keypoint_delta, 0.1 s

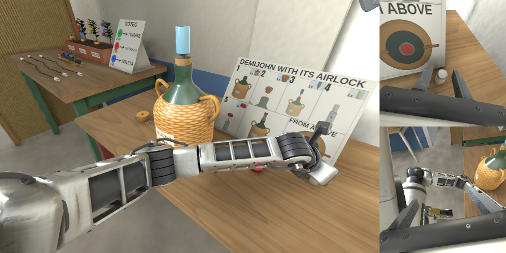R 83 -12 70, -71 61 33, 42 0 91, 110. L 366 378 337, 73 62 29, 37 0 -93, 42. Base. Camera 431, 0 56 83, 100 0 0

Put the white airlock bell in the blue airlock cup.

R500500500 L500500500485500537514500463 B500500500
